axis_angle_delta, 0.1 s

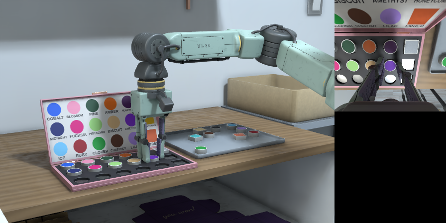R 592 302 31, 0 0 -100, -3 -100 0, 30. Base. Camera -332 812 345, 84 -50 -20, -52 -86 -1

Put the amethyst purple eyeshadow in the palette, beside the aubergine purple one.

position: 0.0 0.0 0.0; gripper: 4.5
base: 0.0 0.0 0.0
